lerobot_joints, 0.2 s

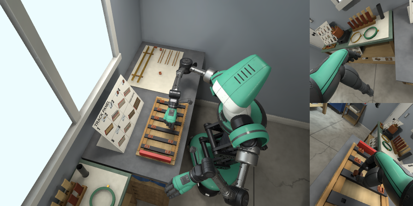R joints 95 53 -75 123 89 -54 6, 456 -13 883, -2 16 -99, 43 89 14, 2, tips 15 34 124, 17 58 125, 7 45 63, -11 43 56, -22 42 51. L joints 65 56 -2 111 56 -113 25, 515 386 1026, 1 -1 -100, -99 -17 -1, 96, tips 15 12 123, 21 -106 124, 4 -106 125, -13 -107 122, -28 -104 102. Torso joints 135. Base. Camera 662 646 2046, -8 -60 -80, -99 14 0
{"right_j1.pos": 95.1, "right_j2.pos": 52.7, "right_j3.pos": -74.7, "right_j4.pos": 122.9, "right_j5.pos": 88.8, "right_j6.pos": -54.0, "right_j7.pos": 5.9, "right_grip.pos": 2, "right_thumb_x.pos": 15.4, "right_thumb_y.pos": 34.3, "right_thumb_z.pos": 124.3, "right_index_x.pos": 16.5, "right_index_y.pos": 58.2, "right_index_z.pos": 125.1, "right_middle_x.pos": 6.8, "right_middle_y.pos": 44.5, "right_middle_z.pos": 63.4, "right_ring_x.pos": -10.5, "right_ring_y.pos": 42.9, "right_ring_z.pos": 56.4, "right_little_x.pos": -22.0, "right_little_y.pos": 41.8, "right_little_z.pos": 51.1, "left_j1.pos": 64.9, "left_j2.pos": 56.0, "left_j3.pos": -1.6, "left_j4.pos": 110.8, "left_j5.pos": 55.5, "left_j6.pos": -113.2, "left_j7.pos": 25.3, "left_grip.pos": 100, "left_thumb_x.pos": 15.1, "left_thumb_y.pos": 12.0, "left_thumb_z.pos": 123.1, "left_index_x.pos": 21.1, "left_index_y.pos": -105.7, "left_index_z.pos": 124.2, "left_middle_x.pos": 4.0, "left_middle_y.pos": -106.2, "left_middle_z.pos": 125.3, "left_ring_x.pos": -12.5, "left_ring_y.pos": -106.9, "left_ring_z.pos": 121.5, "left_little_x.pos": -28.1, "left_little_y.pos": -104.4, "left_little_z.pos": 102.2, "t1.pos": 135.2, "forward.pos": 0.0, "left.pos": 0.0, "turn_left.pos": 0.0}

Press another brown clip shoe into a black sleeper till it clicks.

{"right_j1.pos": 93.6, "right_j2.pos": 51.9, "right_j3.pos": -75.7, "right_j4.pos": 123.3, "right_j5.pos": 86.6, "right_j6.pos": -52.4, "right_j7.pos": 6.2, "right_grip.pos": 0, "right_thumb_x.pos": 16.8, "right_thumb_y.pos": 44.4, "right_thumb_z.pos": 121.2, "right_index_x.pos": 17.0, "right_index_y.pos": 50.2, "right_index_z.pos": 122.1, "right_middle_x.pos": 6.8, "right_middle_y.pos": 45.5, "right_middle_z.pos": 62.4, "right_ring_x.pos": -10.7, "right_ring_y.pos": 43.1, "right_ring_z.pos": 56.2, "right_little_x.pos": -21.5, "right_little_y.pos": 41.7, "right_little_z.pos": 51.4, "left_j1.pos": 64.9, "left_j2.pos": 56.0, "left_j3.pos": -1.6, "left_j4.pos": 110.8, "left_j5.pos": 55.5, "left_j6.pos": -113.2, "left_j7.pos": 25.3, "left_grip.pos": 100, "left_thumb_x.pos": 15.1, "left_thumb_y.pos": 12.0, "left_thumb_z.pos": 123.1, "left_index_x.pos": 21.1, "left_index_y.pos": -105.7, "left_index_z.pos": 124.2, "left_middle_x.pos": 4.0, "left_middle_y.pos": -106.2, "left_middle_z.pos": 125.3, "left_ring_x.pos": -12.6, "left_ring_y.pos": -106.9, "left_ring_z.pos": 121.5, "left_little_x.pos": -28.2, "left_little_y.pos": -104.4, "left_little_z.pos": 102.2, "t1.pos": 135.1, "forward.pos": 0.0, "left.pos": 0.0, "turn_left.pos": 0.0}
